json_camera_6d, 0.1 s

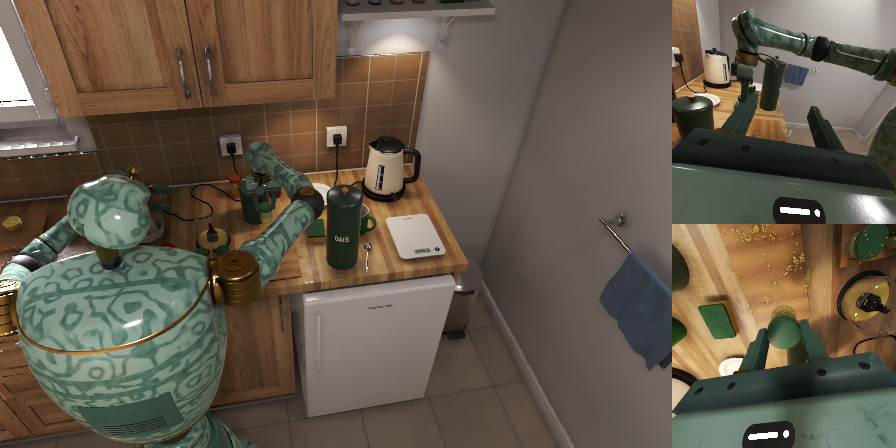R -239 -60 1626, -3 74 67, -97 13 -18, 43. L -496 -77 1443, 100 -1 3, 2 66 -75, 70. Base. Camera 1215, 2 -74 -67
{"right": {"position": [-0.239, -0.060, 1.626], "rotation": [0.222, 0.662, -0.716, -0.975, 0.129, -0.183], "gripper": 0.043}, "left": {"position": [-0.496, -0.077, 1.443], "rotation": [0.014, -0.751, -0.660, 0.025, 0.660, -0.751], "gripper": 0.070}, "base": [0.000, 0.000, 0.000]}

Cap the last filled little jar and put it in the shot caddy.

{"right": {"position": [-0.250, -0.061, 1.610], "rotation": [0.634, 0.529, -0.564, -0.773, 0.410, -0.484], "gripper": 0.033}, "left": {"position": [-0.496, -0.076, 1.443], "rotation": [0.014, -0.752, -0.660, 0.025, 0.660, -0.751], "gripper": 0.070}, "base": [0.000, 0.000, 0.000]}
